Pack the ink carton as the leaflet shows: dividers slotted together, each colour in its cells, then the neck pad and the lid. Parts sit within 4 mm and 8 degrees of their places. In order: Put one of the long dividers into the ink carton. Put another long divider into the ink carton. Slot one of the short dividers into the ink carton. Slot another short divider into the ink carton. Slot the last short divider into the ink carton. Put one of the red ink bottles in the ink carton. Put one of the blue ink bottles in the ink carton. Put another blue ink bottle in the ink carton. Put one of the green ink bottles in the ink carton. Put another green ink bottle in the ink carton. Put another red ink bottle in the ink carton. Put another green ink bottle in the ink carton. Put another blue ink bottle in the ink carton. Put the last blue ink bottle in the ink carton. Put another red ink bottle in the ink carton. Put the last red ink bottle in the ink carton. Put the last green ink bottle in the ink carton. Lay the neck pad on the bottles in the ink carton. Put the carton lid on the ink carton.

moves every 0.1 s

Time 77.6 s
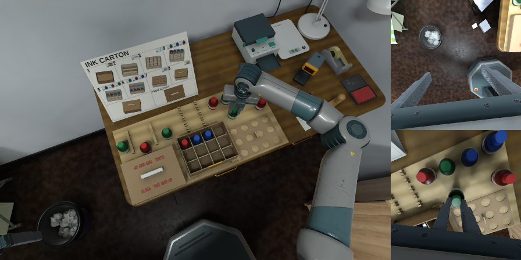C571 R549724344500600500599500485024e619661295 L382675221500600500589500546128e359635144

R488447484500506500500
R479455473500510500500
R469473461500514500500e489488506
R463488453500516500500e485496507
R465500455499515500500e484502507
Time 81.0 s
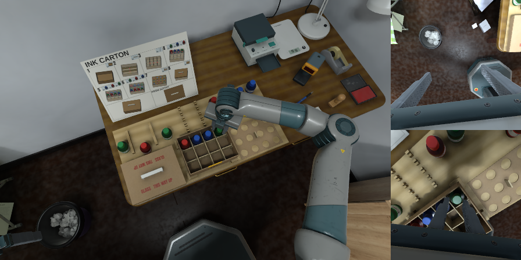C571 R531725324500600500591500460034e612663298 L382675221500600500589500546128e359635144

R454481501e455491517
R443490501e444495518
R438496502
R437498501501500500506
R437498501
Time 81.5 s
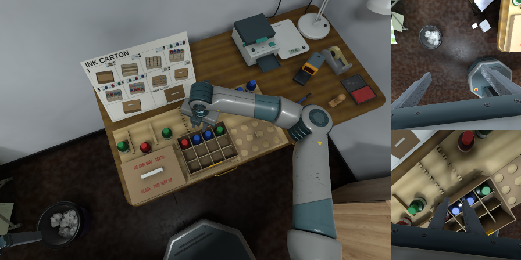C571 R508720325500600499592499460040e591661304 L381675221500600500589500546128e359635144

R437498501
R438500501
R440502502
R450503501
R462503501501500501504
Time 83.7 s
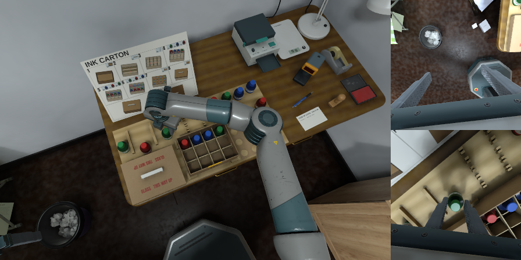C571 R477731325500600500591500460041e560667305 L381675221500600500589500546128e359635144

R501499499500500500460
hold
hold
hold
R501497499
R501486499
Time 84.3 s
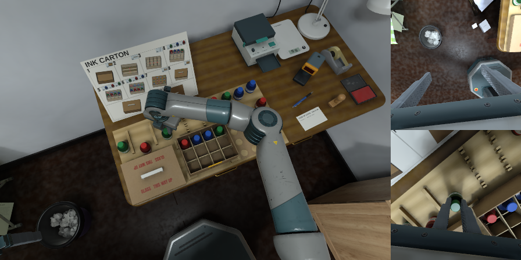C571 R477731325500600500592500460024e559667305 L381675221500600500589500546128e359635144

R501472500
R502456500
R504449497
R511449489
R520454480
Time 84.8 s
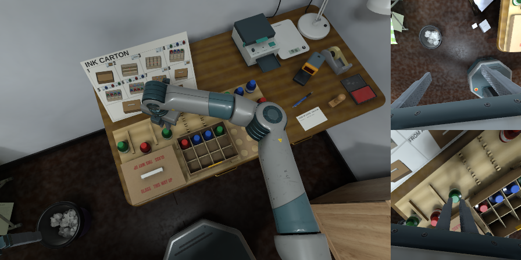C571 R477717325500600500592500460018e560658306 L381675220500600500589500546128e359635143

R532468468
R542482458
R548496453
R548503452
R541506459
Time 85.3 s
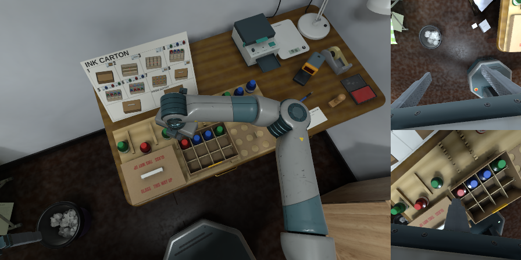C571 R492707310500600501591501460000e577656306 L381675220500600500589500546128e359635144

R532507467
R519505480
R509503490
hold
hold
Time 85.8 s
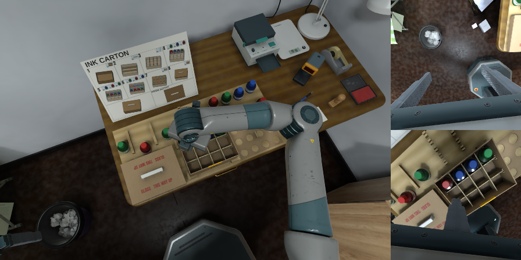C571 R502709300500600500591500460000e585658306 L381675221500600500589500546128e359635144

hold
R494501506500500500508
R486504515500500500517e485498502
R475507526
R467508534500500500513
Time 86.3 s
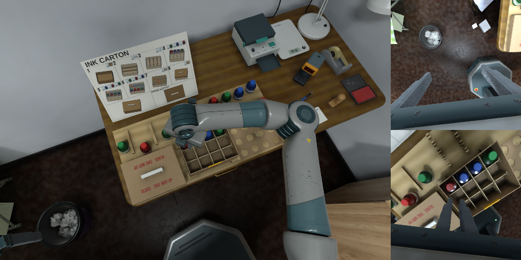C571 R498710304500600500591499460017e581658306 L381675220500600500589500546128e359636144

R462509539
R461511540501500500511
R463515539
R466518536
R474520527501500501500
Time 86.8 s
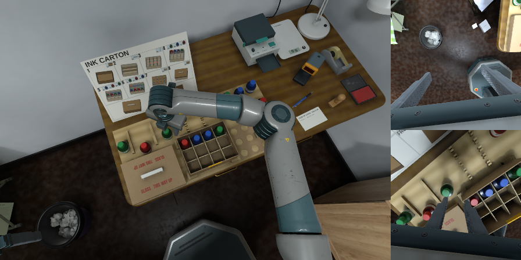C571 R481716321501600499591499460041e564659306 L381675221500600500589500546128e359636144

R484519518
R493514508
hold
hold
hold
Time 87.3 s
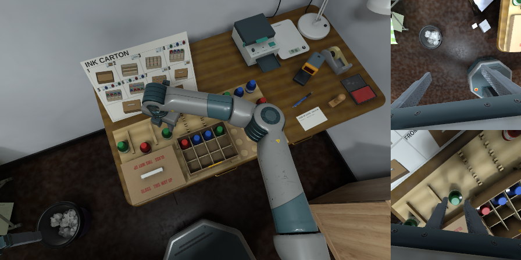C571 R477721325501600500591499460041e559661306 L381675221500600500589500546128e359636144

R501506500
R501513500
R501520500
R501522499
R501520499
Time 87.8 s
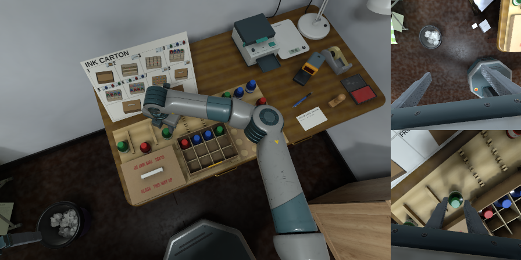C571 R477727325501600500591499460041e559664305 L381675221500600500589500546128e359636144

R501515499
R501509499
hold
hold
R501499500500500501460
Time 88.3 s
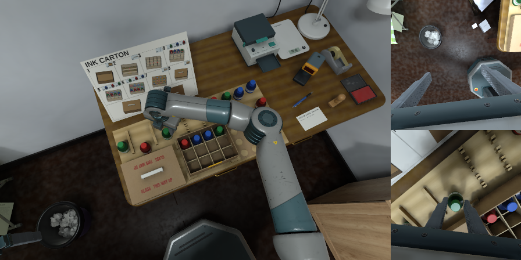C571 R477731325500600500591500460041e559667305 L381675221500600500589500546128e359636144

hold
hold
hold
R501497500
R501486500
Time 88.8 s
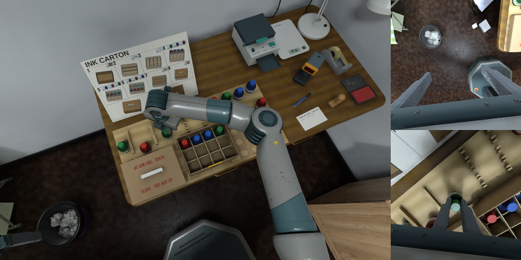C571 R477731325500600500591500460024e560667305 L381675221500600500589500546128e359636144

R501472499
R502456499
R504448497
R511447490
R520453480
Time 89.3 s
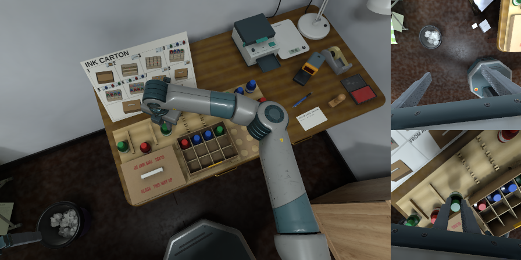C571 R478713324499600500591501460024e561658306 L381675220500600500589500546128e359636144

R532468468
R541482459e540488502 Le500500503
R547496453499500499500e547488501
R548502452
R541506458
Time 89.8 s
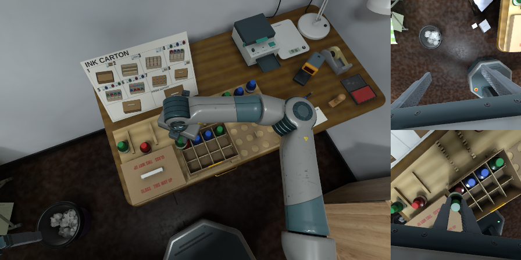C571 R495707307500600501591501460024e578653307 L381675220500600500589500547128e359636144

R532506467
R519505480
R510502490
hold
hold
hold
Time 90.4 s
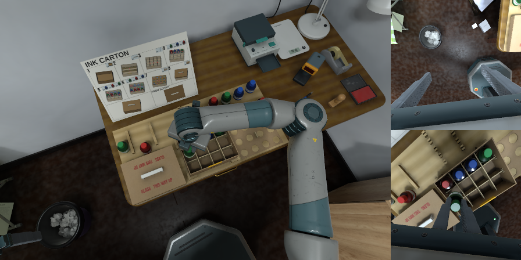C571 R502709300500600500591500460024e585654306 L381675221500600500589500546128e359637144

R501504499
R500511498
R500521498
R500528499
R501534500
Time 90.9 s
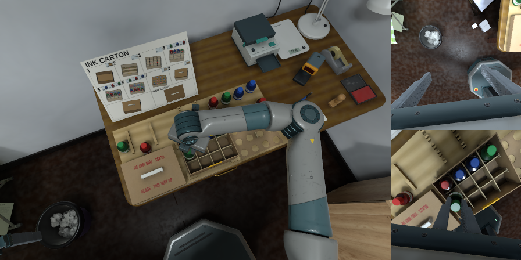C571 R501716300500600500591500460024e585657306 L381675221500600500589500546128e359637144

R502537500
R501534500
R501528499
R501519499
R501513499501500500515
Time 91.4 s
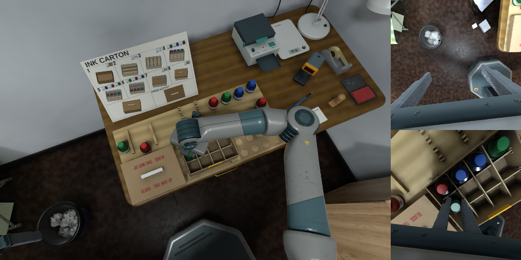C571 R501729300500600500591500460025e586665305 L381675221500600500589500546128e359637144

R501507499500500500504
hold
hold
hold
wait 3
R501486500
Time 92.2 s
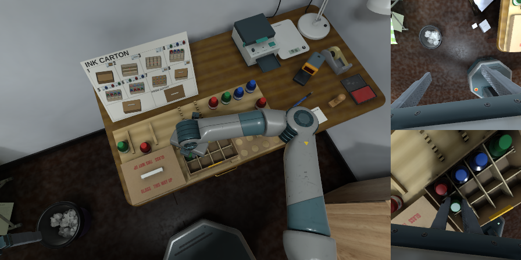C571 R501731300500600500591500460028e586666305 L381675221500600500589500546128e359637144

R498474500501500500503
R484468503e482481504
R467472505500500500506e466482505
R450482509
R441491510500500500504
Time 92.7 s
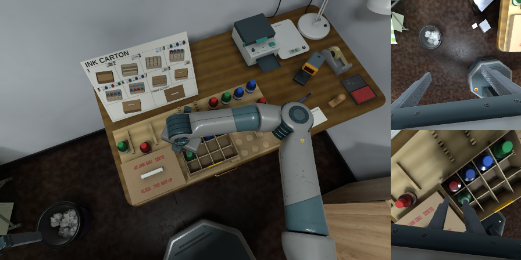C571 R492720301500600500591500460035e577660306 L382675220500600500589500546128e359636144

R436496511
R435498511
R435499511
R437501510
R446503509
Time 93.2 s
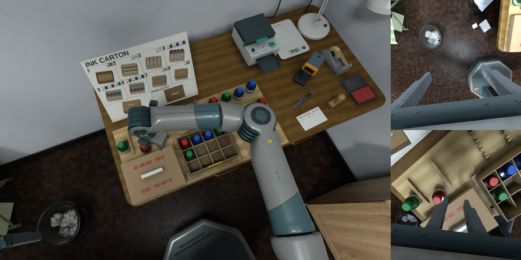C571 R465720306501600499591499460039e549658304 L381675220500600500589500546128e359636144

R459504507501500501505
R477503505
R490501502501500501496
hold
hold
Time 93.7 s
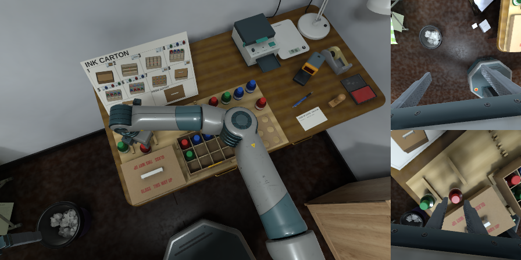C571 R454721308501600500591499460040e538659301 L381675221500600500589500546128e359636144

R501499500
hold
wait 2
R501505499
R501512498
R501520498
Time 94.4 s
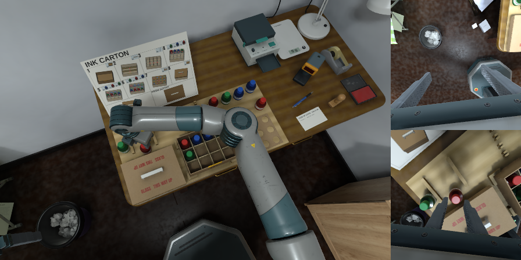C571 R454723308500600500591500460040e538660301 L381675220500600500589500546128e359636144

R501522499
R501520499
R501516500
R501509500
hold
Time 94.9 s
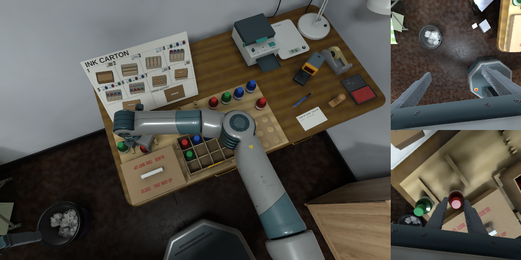C571 R454730308500600500591500460040e538664301 L381675221500600500589500546128e359636144

hold
R502499499500500501460
hold
hold
hold
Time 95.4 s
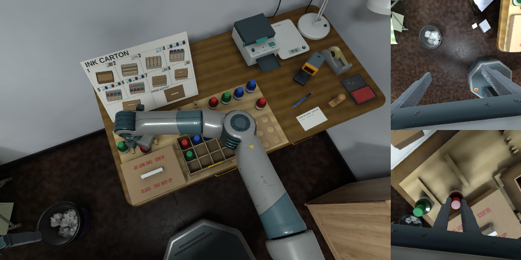C571 R454731308500600500591500460024e539664301 L381675221500600500589500546128e359636144

R501497499
R501486500
R501471500
R502456500
R505448499
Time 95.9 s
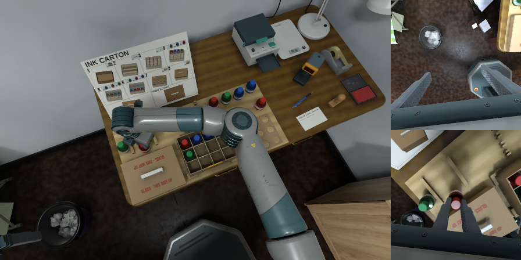C571 R454722308499600500591501460024e539660302 L381675221500600500589500546128e359636144

R515447498
R528453497
R545467497
R559481495
R568493495499500499500
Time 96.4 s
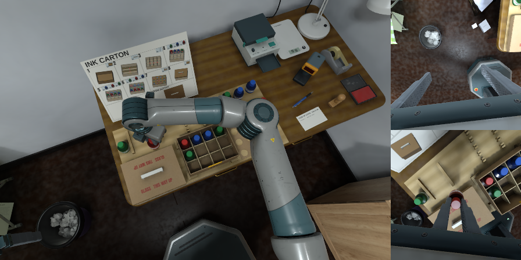C571 R469707307499600501591501460024e551652305 L381675221500600500589500546128e359636144

R572498494
R572501494
R572501493
R571503493
R569505494
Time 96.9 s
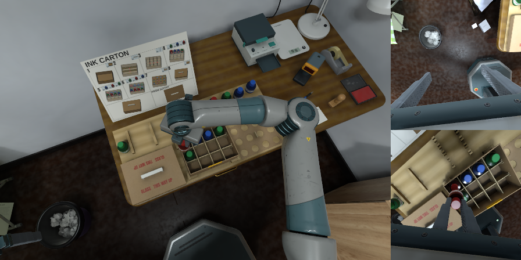C571 R499707304499600501592501460024e580653306 L381675220500600500589500546128e359636144

R559506495
R546506496
R527504497
R513502498
hold
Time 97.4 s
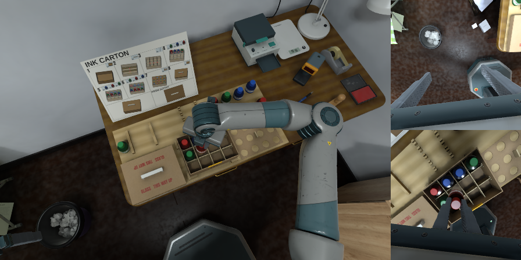C571 R513709303500600500592500460024e597655304 L382675221500600500589500546128e359636144

hold
hold
hold
R501504499
R501510499e499502500
R501520499
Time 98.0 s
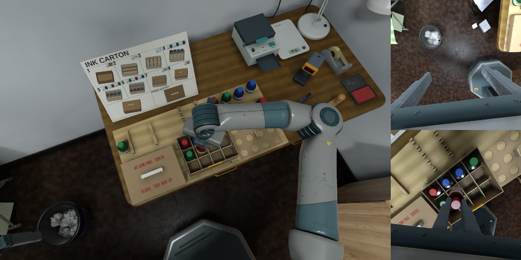C571 R513711303500600500592500460024e597656303 L381675221500600500589500546128e359636144

R501528500
R500535500
R501537499
R501533499
R501527499
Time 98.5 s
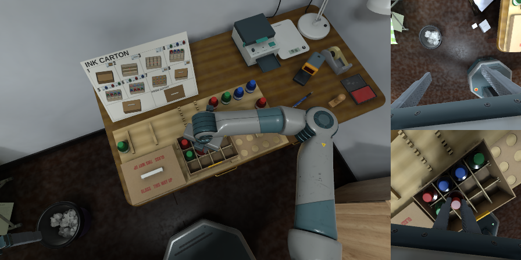C571 R513726303500600500591499460024e598662303 L381675221500600500589500546128e359637144

R500519499
R500513500500500501514
R501507499500500500505
hold
hold
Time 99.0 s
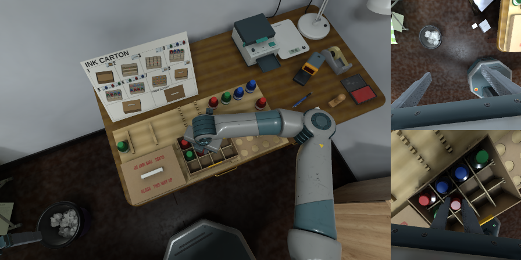C571 R513730303500600500591500460029e598665303 L381675221500600500589500546128e359637144

hold
hold
R501487501
R503475505500500501504
R509468518
R516472531500500500500
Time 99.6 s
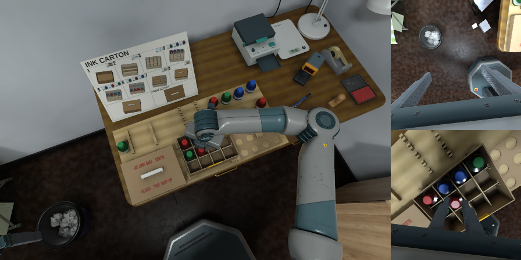C571 R515723306500600500591500460033e599663303 L381675220500600500589500546128e359637144

R523482545
R527490553e515491496
R529496558e514492496
R530498559501500500504e510494497
R530499559
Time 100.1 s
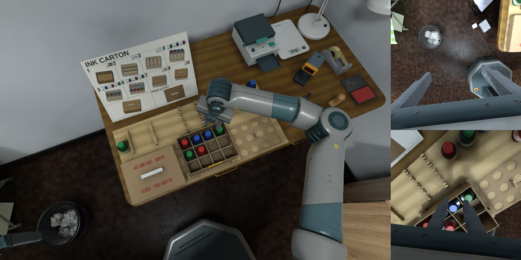C571 R526720329500600499592500460037e605658301 L382675221500600500589500546128e359636144

R529499559501500500503
R529498560
R529498560
R529500559
R528502556
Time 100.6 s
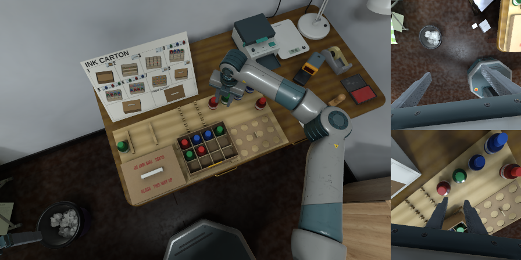C571 R538720355500600498592500460040e604658301 L382675221500600500589500546128e359636144

R523503547
R518504536
R510502521
R505501509
hold
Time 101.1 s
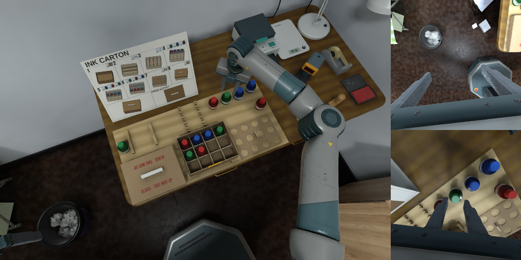C571 R544721367500600499592500460040e600658303 L382675221500600500589500546128e359636144

hold
R500499499501500500500
hold
hold
R500506499
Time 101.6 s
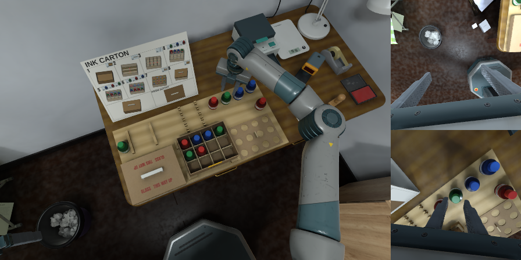C571 R544721367500600500592500460040e600658303 L382675221500600500589500546128e359636144

R500513499
R500520499
R500522500
R500520500
R501516499
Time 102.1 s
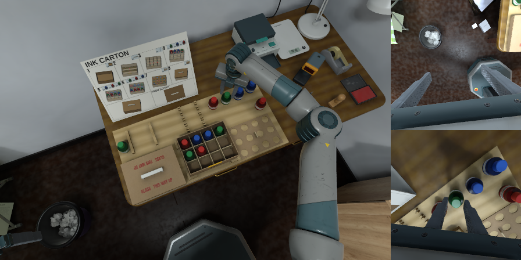C571 R544730367500600500591500460040e600661302 L382675221500600500589500546128e359636144

R501509499
hold
hold
R500499499500500500460
hold
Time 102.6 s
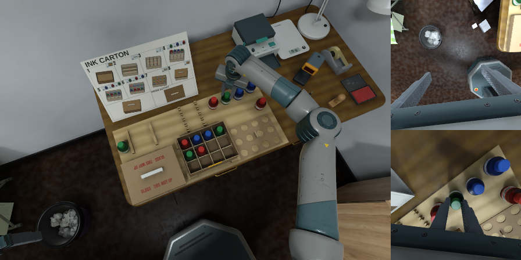C571 R544731367500600500592500460024e600662302 L382675221500600500589500546128e359636144

hold
hold
R500497499
R500486499
R500472498
R500457495
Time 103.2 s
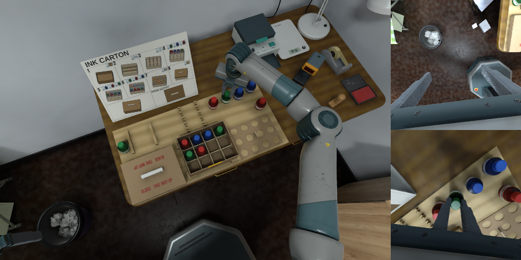C571 R543726367500600500592500460024e600661302 L382675221500600500589500546128e359636144

R498449490
R495450479
R490456467
R486469453
R484482443e516494495
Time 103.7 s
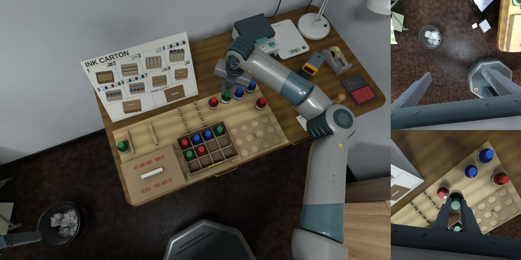C571 R540709355500600501591500460024e605653301 L381675221500600500589500546128e359636144

R482492436e515497495
R481497433
R480500432
R480501432
R480502432
